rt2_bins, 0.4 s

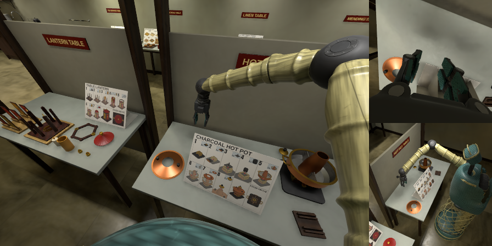R 794 118 231, 0 -1 -100, -4 -100 1, 50. Base. Camera 130 24 811, 71 22 -67, 29 -96 0

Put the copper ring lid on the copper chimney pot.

0 81 189 111 129 128 130 141 128 128 128
